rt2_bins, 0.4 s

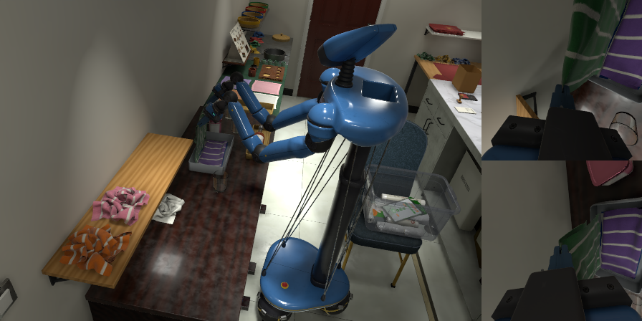R 743 -251 291, 66 12 -74, -73 -12 -67, 3. L 698 6 291, 66 11 -74, -73 -12 -67, 3. Base. Camera 76 1583 1247, 19 -80 -57, -96 -29 7

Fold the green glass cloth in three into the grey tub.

0 105 126 111 127 135 128 242 105 126 111 127 135 128 241 128 128 128
